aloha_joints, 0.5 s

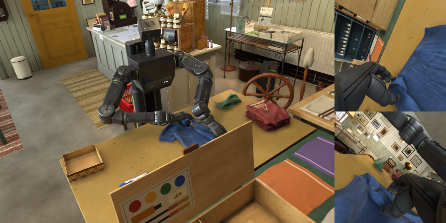R joints 60 47 -81 110 116 -25 -54, 439 3 34, 6 52 -85, 11 84 53, 36, tips 13 14 104, 18 64 105, 3 62 105, -10 63 102, -23 64 92. L joints 93 -1 -117 52 64 -66 58, 684 47 34, 0 39 -92, -100 0 0, 37, tips 13 -15 105, 17 -64 105, 4 -64 105, -10 -63 103, -23 -64 92. Torso joints 626. Base. Camera 1507 -702 888, -75 41 -52, 51 85 -8
[1.624, -0.013, -2.048, 0.899, 1.120, -1.154, 1.010, 0.45, 0.013, -0.015, 0.105, 0.017, -0.064, 0.105, 0.004, -0.064, 0.105, -0.010, -0.063, 0.103, -0.023, -0.064, 0.092, 1.051, 0.824, -1.422, 1.926, 2.019, -0.434, -0.944, 0.45, 0.013, 0.014, 0.104, 0.018, 0.064, 0.105, 0.003, 0.062, 0.105, -0.010, 0.063, 0.102, -0.023, 0.064, 0.092, 0.626, 0.000, 0.000, 0.000]

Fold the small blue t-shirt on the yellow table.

[1.603, -0.024, -2.002, 0.876, 1.087, -1.176, 0.992, 0.44, 0.013, -0.015, 0.105, 0.017, -0.063, 0.105, 0.004, -0.064, 0.105, -0.010, -0.063, 0.103, -0.024, -0.066, 0.092, 1.056, 0.838, -1.424, 1.929, 2.043, -0.439, -0.965, 0.44, 0.013, 0.015, 0.104, 0.018, 0.064, 0.105, 0.003, 0.064, 0.105, -0.010, 0.063, 0.102, -0.023, 0.065, 0.092, 0.625, 0.000, 0.000, 0.000]
